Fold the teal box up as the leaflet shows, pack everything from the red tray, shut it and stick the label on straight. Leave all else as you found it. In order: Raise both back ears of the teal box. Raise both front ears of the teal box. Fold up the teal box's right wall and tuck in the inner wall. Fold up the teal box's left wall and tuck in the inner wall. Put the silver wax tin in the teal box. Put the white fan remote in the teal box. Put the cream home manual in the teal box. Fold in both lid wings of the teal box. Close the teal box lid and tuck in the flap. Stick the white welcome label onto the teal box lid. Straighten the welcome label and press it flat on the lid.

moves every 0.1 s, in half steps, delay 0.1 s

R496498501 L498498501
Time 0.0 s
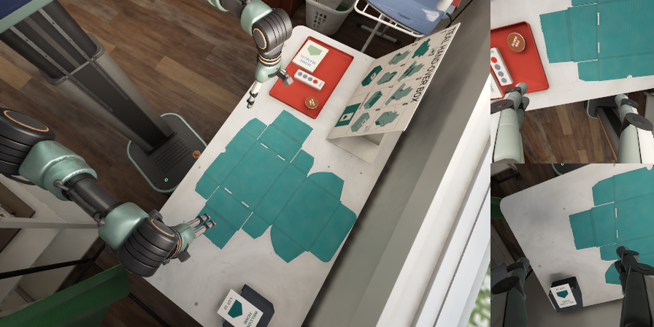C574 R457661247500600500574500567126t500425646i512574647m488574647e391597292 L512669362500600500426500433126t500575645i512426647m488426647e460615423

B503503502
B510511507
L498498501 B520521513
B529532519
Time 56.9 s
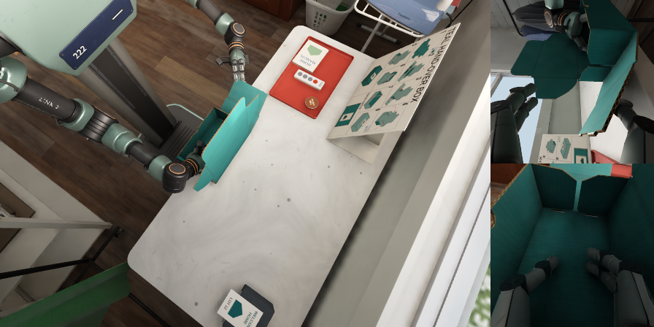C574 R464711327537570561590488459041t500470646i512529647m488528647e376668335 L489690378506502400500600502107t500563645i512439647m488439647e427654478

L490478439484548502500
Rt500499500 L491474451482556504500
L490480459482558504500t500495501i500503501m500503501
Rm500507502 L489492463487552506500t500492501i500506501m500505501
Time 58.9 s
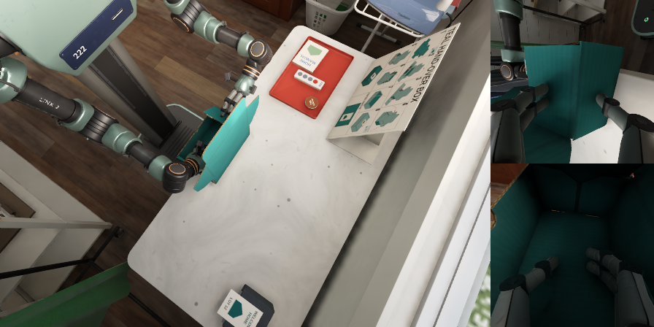C574 R463711327537570561590488459043t500470646i512529647m488531647e376668335 L480696354454550427527586542071t500545645i512456646m488456646e441668442

R495482497m500501500 L495516491537500475500t500496500i500505500m500505500
R495478495m500494498 L493516495535500477500i500503500m500503500
R495478495m500493498 L496518499535500477500t500495500i500504500m500504500
R495478495 L501520504534500479500t500494499i500505500m500505500
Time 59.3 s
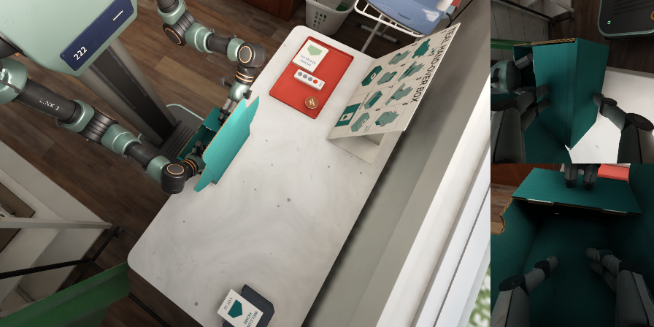C574 R463709326537570562590489458045t500470646i512529647m488535648e375668334 L479700352465575444541566563064t500540646i512459646m488459646e434669429

R495476495m500497499 L506518511532500482500t500494499i500505500m500505500
R495476495502500498500 L508516517528500484500t500495500i500506500m500506500
R495476495505500495500 L511514521522500485500t500497500
R495478495509500493500 L511516521516500488500t500498500
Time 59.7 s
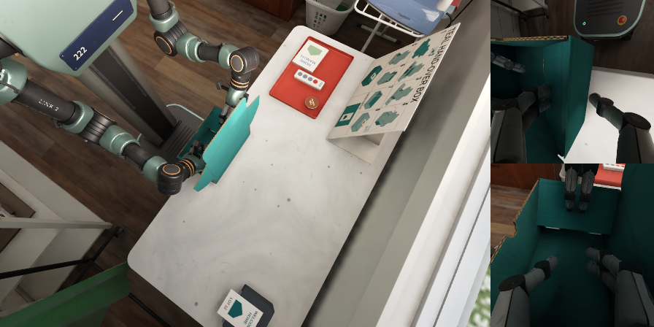C574 R462704325537569562590489458043t500470646i512529647m488530646e375668333 L480703354476589462548545575055t500533645i512462646m488462646e429669418

R495476495513500492500 L511514519515500490500t500497500i500505500m500506500
R495476495513502492500 L508512517513500492500t500496500i500506500m500506500
R495478495513502490500 L508510515509500495500i500506500m500506500
R493478495513500490500 L506510511505500495500t500495499i500506499m500507499
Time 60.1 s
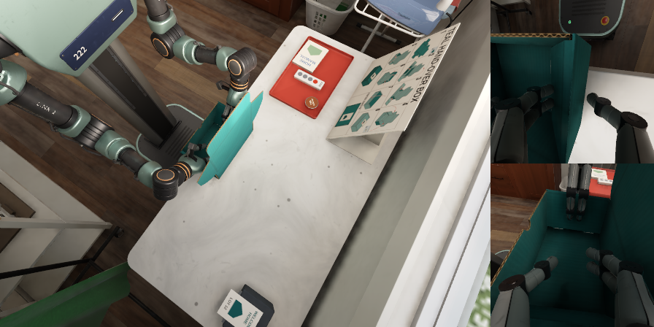C574 R462699323541562567589488457042t500470646i512529647m488529646e372669329 L482706358482594472551533580047t500530645i512466646m488466646e427668416

R494478497515500490500 L503508510503500495500t500495499i500506499m500507499
R495478495515500490500 L501506508501500496500t500494499i500506499m500507499
R495478495513500490500 L501506506502500498500t500495499i500506499m500507499
R495478495513500490500 L503506506504500497500t500494499i500507499m500507499
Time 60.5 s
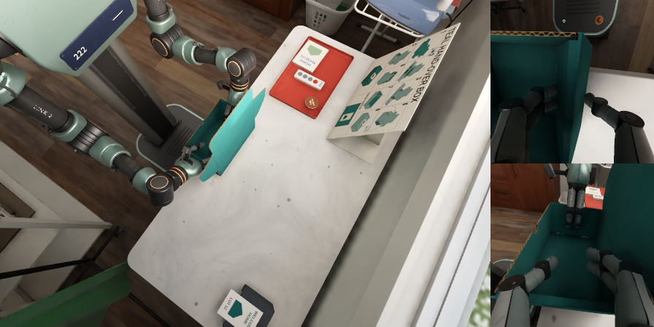C574 R461695322545552572588486455042t500470646i512529647m488529646e368669324 L483708360485596474551530581036t500525644i512472646m488472646e426668416

R493478495513502492500 L503504506t500494499i500507499m500507499
R491480493513502492500 L503502506502500500500t500494499i500507499m500508499
R491480493513500490500 L503502506502500500500t500493499i500507499m500508499
R491484491513500490500 L501502506t500493498i500507499m500508499
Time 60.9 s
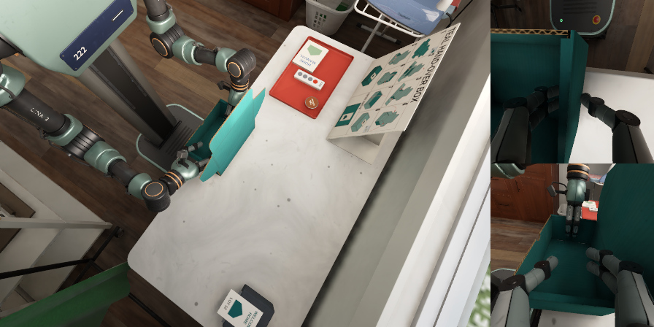C574 R460690321549542576587484453042t500470646i512529647m488529646e365669320 L484709361486596476552527581025t500519643i512477645m488477645e426668416

R491488491511500492500 Lt500492498i500508499m500509498
R488492489509500493500 Lt500491497i500509498m500510497
R489496491509500493500 Lt500490497i500510498m500511497
R489500491507502495500 Lt500489496i500511497m500512497
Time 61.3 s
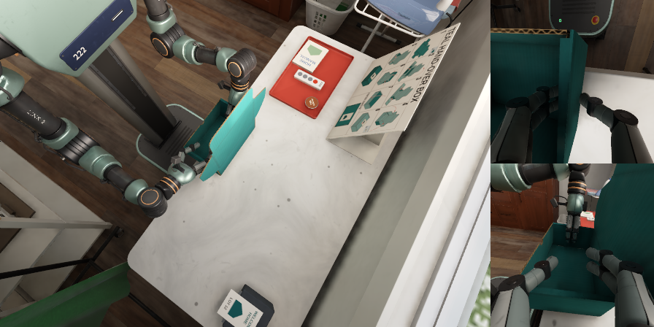C574 R458687318551533580586483452042t500470646i512529647m488529646e362668317 L484709361486596477552527581022t500518643i512479646m488478646e427668416

R491500493507502495500 L500500502498500502500m500513497
R491500493505500495500 L501498504493500505500t500488496i500512497
R491500495506500497500 L503498506487500510500t500486495i500512496m500513496
R494500497504500497500 L503498506482500513500t500485494i500513496m500514496
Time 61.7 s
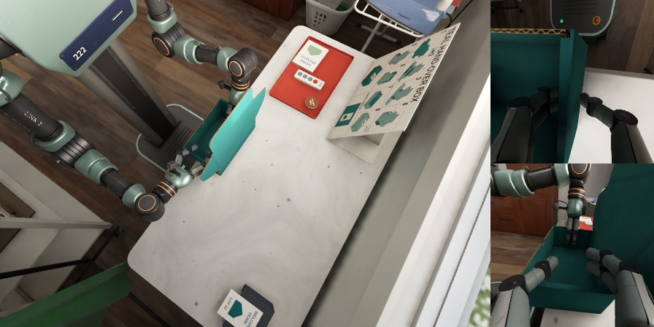C574 R456687316553526581585482450042t500470646i512529647m488529646e360668315 L484708361484596475551529581021t500518644i512480646m488480646e428669418

R494500499504500497500 L503496506482500513500
R496500499 L501494506483500510500t500484493i500515495m500516494
R496500499502500498500 L500494502489500506500t500482493i500516495m500517494
L498496500494500503500
